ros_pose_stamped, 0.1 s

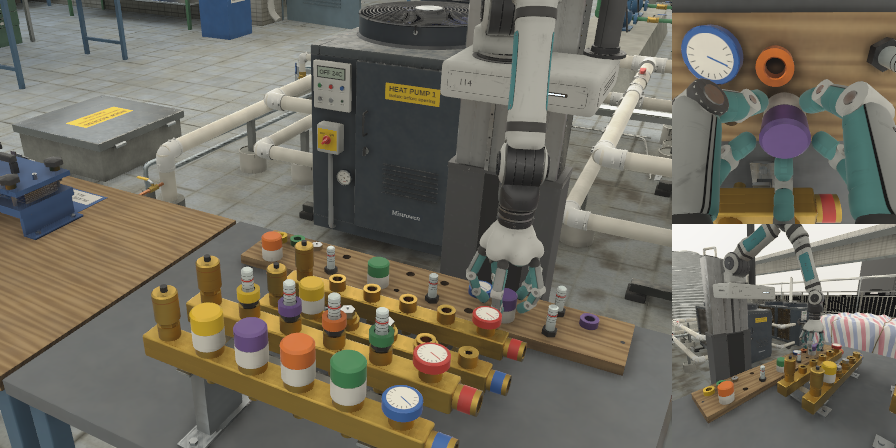R 508 168 62, 0 0 -100, 80 59 1, 53, tips 0 -35 146, 33 -11 147, 20 28 147, -21 28 146, -33 -10 146. Base. Camera 1520 390 712, -78 -43 -45, -49 87 0
pose: {position: {x: 0.5083, y: 0.1678, z: 0.0620}, orientation: {x: 0.451, y: 0.893, z: 0.003, w: 0.001}}
gripper: {position: 0.0535}
thumb: {thumb_x: 0.0000, thumb_y: -0.0346, thumb_z: 0.1465}
index: {index_x: 0.0327, index_y: -0.0108, index_z: 0.1467}
middle: {middle_x: 0.0203, middle_y: 0.0279, middle_z: 0.1468}
ring: {ring_x: -0.0208, ring_y: 0.0282, ring_z: 0.1465}
little: {little_x: -0.0328, little_y: -0.0104, little_z: 0.1461}
base: {forward: 0.0000, left: 0.0000, turn_left: 0.000}

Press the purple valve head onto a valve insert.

pose: {position: {x: 0.5085, y: 0.1679, z: 0.0622}, orientation: {x: 0.451, y: 0.893, z: 0.003, w: 0.001}}
gripper: {position: 0.0461}
thumb: {thumb_x: 0.0000, thumb_y: -0.0296, thumb_z: 0.1465}
index: {index_x: 0.0277, index_y: -0.0088, index_z: 0.1467}
middle: {middle_x: 0.0172, middle_y: 0.0229, middle_z: 0.1468}
ring: {ring_x: -0.0178, ring_y: 0.0242, ring_z: 0.1465}
little: {little_x: -0.0288, little_y: -0.0094, little_z: 0.1471}
base: {forward: -0.0001, left: 0.0000, turn_left: 0.000}
